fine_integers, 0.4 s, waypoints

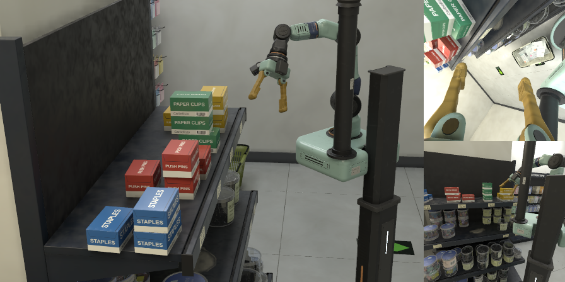R 95 298 1195, -32 52 -79, -21 -85 -48, 100. Camera -1270 1475 1738, 77 -54 -35, -59 -81 -3
9524,29774,119490,-25533,1533,5037,10000

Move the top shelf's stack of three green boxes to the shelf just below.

8817,34075,118217,-25855,-3439,-782,10000
